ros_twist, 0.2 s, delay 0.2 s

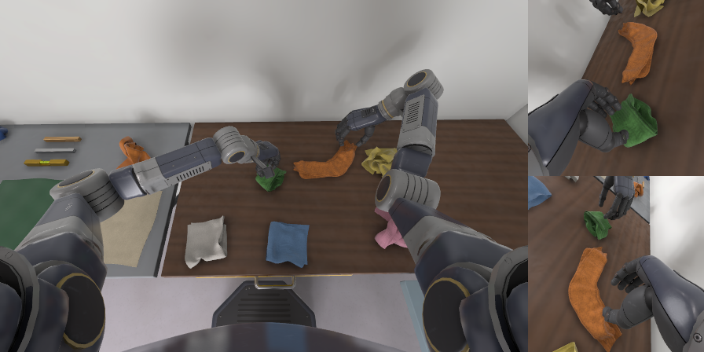R 587 -292 921, 0 0 -100, 13 99 0, 39, tips 15 20 124, 21 74 125, 4 74 125, -12 75 122, -28 77 109. L 509 -13 875, 1 0 -100, -71 70 -1, 35, tips 15 -22 124, 21 -72 126, 4 -72 125, -12 -72 122, -28 -74 109. Base. Head 0 57. Camera 104 -1 1471, 54 0 -84, 0 -100 0

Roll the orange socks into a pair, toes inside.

right_twist: {linear: {x: 0.001, y: 0.003, z: 0.000}, angular: {x: 0.00, y: 0.00, z: 0.00}}
right_gripper: {position: 0.039}
right_thumb: {thumb_x: 0.000, thumb_y: 0.000, thumb_z: 0.000}
right_index: {index_x: 0.000, index_y: 0.000, index_z: 0.000}
right_middle: {middle_x: 0.000, middle_y: 0.000, middle_z: 0.000}
right_ring: {ring_x: 0.000, ring_y: 0.000, ring_z: 0.000}
right_little: {little_x: 0.000, little_y: 0.000, little_z: 0.000}
left_twist: {linear: {x: -0.001, y: -0.003, z: 0.000}, angular: {x: -0.01, y: 0.03, z: -0.02}}
left_gripper: {position: 0.035}
left_thumb: {thumb_x: 0.000, thumb_y: 0.000, thumb_z: 0.000}
left_index: {index_x: 0.000, index_y: 0.000, index_z: 0.000}
left_middle: {middle_x: 0.000, middle_y: 0.000, middle_z: 0.000}
left_ring: {ring_x: 0.000, ring_y: 0.000, ring_z: 0.000}
left_little: {little_x: 0.000, little_y: 0.000, little_z: 0.000}
cmd_vel: {linear: {x: 0.000, y: 0.000}, angular: {z: 0.00}}
head: {pan: 0.00, tilt: 0.00}
